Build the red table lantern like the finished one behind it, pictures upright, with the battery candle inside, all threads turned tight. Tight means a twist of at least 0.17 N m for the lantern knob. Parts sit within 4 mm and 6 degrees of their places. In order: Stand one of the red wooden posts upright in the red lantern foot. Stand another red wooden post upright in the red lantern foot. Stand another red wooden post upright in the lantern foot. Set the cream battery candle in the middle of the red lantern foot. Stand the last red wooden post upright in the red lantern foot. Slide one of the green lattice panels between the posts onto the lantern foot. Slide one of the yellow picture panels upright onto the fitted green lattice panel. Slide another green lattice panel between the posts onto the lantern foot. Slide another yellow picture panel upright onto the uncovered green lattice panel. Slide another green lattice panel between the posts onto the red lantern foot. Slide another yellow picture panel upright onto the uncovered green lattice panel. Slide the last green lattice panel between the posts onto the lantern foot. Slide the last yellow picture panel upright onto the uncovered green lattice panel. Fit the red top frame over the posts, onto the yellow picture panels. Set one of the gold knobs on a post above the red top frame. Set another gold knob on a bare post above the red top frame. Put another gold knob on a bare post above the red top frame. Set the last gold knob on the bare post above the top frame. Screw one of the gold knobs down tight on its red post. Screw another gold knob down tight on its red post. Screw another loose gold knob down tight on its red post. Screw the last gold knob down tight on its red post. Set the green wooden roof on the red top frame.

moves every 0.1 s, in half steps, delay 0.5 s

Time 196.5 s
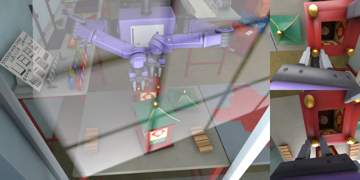C544 R499690455500600500597500523033e424610482 L525691483500600500400500509033e609627482

R500500500500342500500 L500500500500342500500
R500500500500342500500e491556492 L500500500500342500500e476438525
R500500500500342500500 L500500500500342500500
R500500500500342500500e494556492 L500500500501344501500e471434533
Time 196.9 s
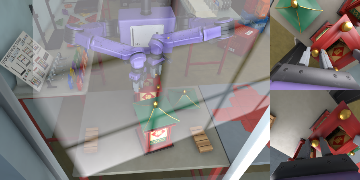C544 R499690455500600500548500588033e420619479 L525691483500600500427500431033e607617485

R500500500500342500500 L500498500500344500500e465434536
R500500500499342499500 L500498500501342501500
R500500500499344499500e497552497 L500498500500342500500e459434543
R500500500499344499500 L500500500500342500500
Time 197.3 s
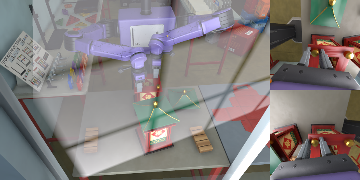C544 R499690455500600500465500594033e419627478 L525691483500600500504500400033e604607488

R499500501500342500500e503554497 L500500500500342500500e447436549
R499500501500342500500 L500500500500342500500
R500502500500350500500e507554498 L500498500500350500500e443444554
R500500500500390500500 L500500500500390500500
